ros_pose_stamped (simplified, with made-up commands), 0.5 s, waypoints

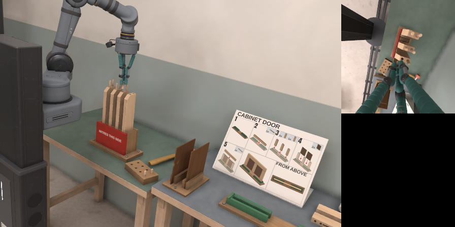R 413 -37 1094, -2 0 -100, 49 87 -1, 8. Base. Camera -655 -1073 1503, 77 54 -34, 60 -79 12
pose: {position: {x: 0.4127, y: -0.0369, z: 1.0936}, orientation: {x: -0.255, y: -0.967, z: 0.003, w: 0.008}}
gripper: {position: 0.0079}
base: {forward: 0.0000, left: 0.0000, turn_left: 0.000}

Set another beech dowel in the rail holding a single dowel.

pose: {position: {x: 0.4258, y: -0.0287, z: 1.0907}, orientation: {x: -0.251, y: -0.968, z: 0.000, w: 0.001}}
gripper: {position: 0.0002}
base: {forward: 0.0000, left: 0.0001, turn_left: 0.000}
